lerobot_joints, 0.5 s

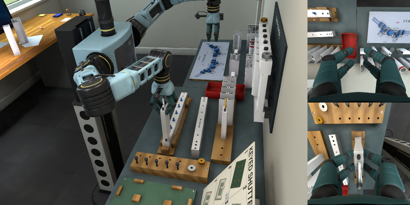R joints 114 58 -104 136 -76 85 75, 326 -164 197, -2 1 -100, -100 -1 2, 12, tips 19 -14 129, 19 14 129, -19 14 129, -19 -14 129. L joints 139 67 -125 99 -71 98 118, 448 365 290, 0 0 -100, -1 100 0, 22, tips 19 19 131, 19 -19 131, -19 -19 131, -19 19 131. Torso joints 656. Base. Camera 616 -1013 834, -30 77 -56, 95 30 -10
{"right_j1.pos": 114.1, "right_j2.pos": 58.3, "right_j3.pos": -104.0, "right_j4.pos": 136.2, "right_j5.pos": -75.5, "right_j6.pos": 85.3, "right_j7.pos": 75.2, "right_grip.pos": 11, "right_thumb_x.pos": 18.7, "right_thumb_y.pos": -14.5, "right_thumb_z.pos": 128.5, "right_index_x.pos": 18.6, "right_index_y.pos": 14.1, "right_index_z.pos": 129.3, "right_middle_x.pos": -18.6, "right_middle_y.pos": 14.4, "right_middle_z.pos": 129.5, "right_ring_x.pos": -18.6, "right_ring_y.pos": -14.2, "right_ring_z.pos": 129.4, "left_j1.pos": 139.3, "left_j2.pos": 66.8, "left_j3.pos": -125.4, "left_j4.pos": 98.7, "left_j5.pos": -71.0, "left_j6.pos": 98.1, "left_j7.pos": 117.9, "left_grip.pos": 19, "left_thumb_x.pos": 18.6, "left_thumb_y.pos": 19.0, "left_thumb_z.pos": 130.9, "left_index_x.pos": 18.6, "left_index_y.pos": -18.8, "left_index_z.pos": 131.1, "left_middle_x.pos": -18.6, "left_middle_y.pos": -19.1, "left_middle_z.pos": 131.1, "left_ring_x.pos": -18.6, "left_ring_y.pos": 18.9, "left_ring_z.pos": 131.1, "t1.pos": 655.6, "forward.pos": 0.0, "left.pos": 0.0, "turn_left.pos": 0.0}

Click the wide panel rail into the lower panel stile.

{"right_j1.pos": 112.9, "right_j2.pos": 58.3, "right_j3.pos": -105.0, "right_j4.pos": 136.5, "right_j5.pos": -77.5, "right_j6.pos": 84.3, "right_j7.pos": 75.5, "right_grip.pos": 0, "right_thumb_x.pos": 18.7, "right_thumb_y.pos": 18.1, "right_thumb_z.pos": 105.9, "right_index_x.pos": 18.6, "right_index_y.pos": -32.8, "right_index_z.pos": 83.3, "right_middle_x.pos": -18.6, "right_middle_y.pos": -33.0, "right_middle_z.pos": 84.0, "right_ring_x.pos": -18.6, "right_ring_y.pos": 32.8, "right_ring_z.pos": 83.9, "left_j1.pos": 139.3, "left_j2.pos": 66.8, "left_j3.pos": -125.4, "left_j4.pos": 98.7, "left_j5.pos": -71.0, "left_j6.pos": 98.1, "left_j7.pos": 117.9, "left_grip.pos": 20, "left_thumb_x.pos": 18.6, "left_thumb_y.pos": 19.2, "left_thumb_z.pos": 131.0, "left_index_x.pos": 18.6, "left_index_y.pos": -19.5, "left_index_z.pos": 131.2, "left_middle_x.pos": -18.6, "left_middle_y.pos": -19.4, "left_middle_z.pos": 131.2, "left_ring_x.pos": -18.6, "left_ring_y.pos": 19.4, "left_ring_z.pos": 131.1, "t1.pos": 655.7, "forward.pos": 0.0, "left.pos": 0.1, "turn_left.pos": 0.0}
